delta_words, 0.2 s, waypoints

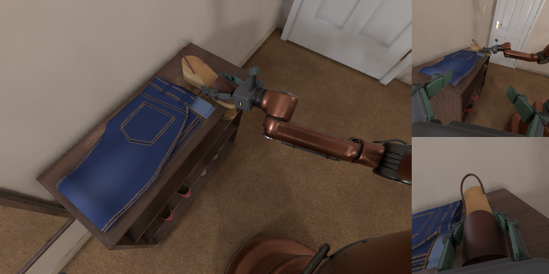R 27 580 520, -75 31 59, 62 0 79, 74. L -207 499 -81, 35 27 90, 91 11 -39, 138. Camera 1232, 0 89 46, 100 0 0

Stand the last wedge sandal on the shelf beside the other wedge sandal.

R up 1 close 21 L right 0
